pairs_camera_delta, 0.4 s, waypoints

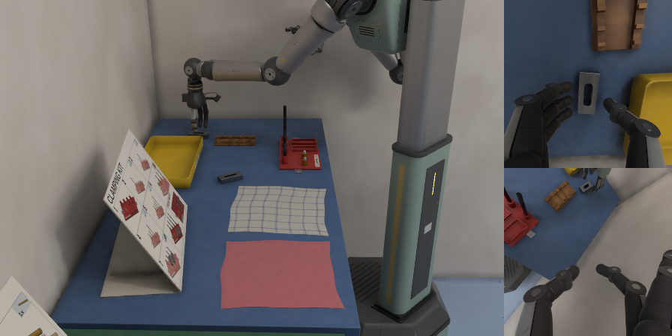R 203 -458 2197, -57 67 47, -56 -74 39, 24, tips 0 -22 145, 23 103 129, 0 20 147, -23 100 131. L -213 -163 2224, 2 91 42, -17 42 -89, 45, tips 0 32 145, 23 -31 147, 0 -31 146, -23 -31 147. Base. Camera 1699, -2 -90 -43

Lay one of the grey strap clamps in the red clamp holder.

R: position x=+0 y=+0 z=+0 grip=+1 thumb thumb_x=+0 thumb_y=+0 thumb_z=+0 index index_x=+0 index_y=+0 index_z=+0 middle middle_x=+0 middle_y=+0 middle_z=+0 ring ring_x=+0 ring_y=+3 ring_z=-3 | L: position x=+0 y=+21 z=+11 rotation rx=-0.1 ry=-0.3 rz=+0.1 grip=+1 thumb thumb_x=+0 thumb_y=+0 thumb_z=+1 index index_x=+0 index_y=+1 index_z=+0 middle middle_x=+0 middle_y=+1 middle_z=+0 ring ring_x=+0 ring_y=+0 ring_z=+0 | base forward=+0 left=+0 turn_left=+0.0
